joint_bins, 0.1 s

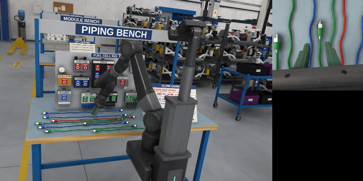R joints -31 39 90 33 45 -89, 470 279 75, -6 41 -91, 99 13 0, 30. Torso joints 489. Base. Camera -1044 588 753, 89 -35 -30, -34 -94 11

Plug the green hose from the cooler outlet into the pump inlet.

126 130 128 129 124 131 70 128 128 128 128
